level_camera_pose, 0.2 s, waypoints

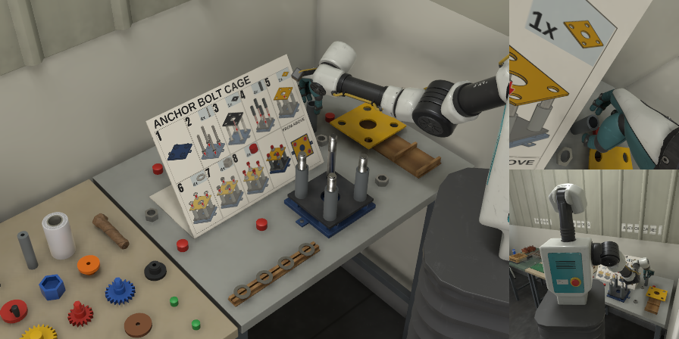R 130 1146 1574, 0 100 0, -39 0 92, 47, tips 15 16 125, 23 78 126, 6 77 125, -10 41 66, -22 39 60. Base. Camera 1237, -1 66 75, 100 2 0
R532787643500600500461500592047t500500500i500500500m500500500r500500500l500500500 B500500500

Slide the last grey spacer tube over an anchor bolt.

R532790643500600500462500592046m500500499l501500500
